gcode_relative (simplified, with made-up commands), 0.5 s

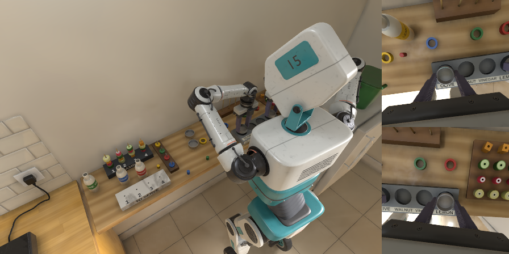R 410 -256 34, 0 0 -100, 4 -100 0, 57. L 385 -33 35, 0 0 -100, 12 -99 0, 57. Base. Camera -282 566 921, 65 -28 -71, -43 -90 -4

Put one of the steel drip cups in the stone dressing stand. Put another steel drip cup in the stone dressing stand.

T1 G91 G1 X0.7 Y-0.1 Z-13.1 A0.0 B0.0 C0.0 S47.1
T2 G91 G1 X0.0 Y-0.2 Z-13.0 A0.0 B0.0 C0.0 S46.8
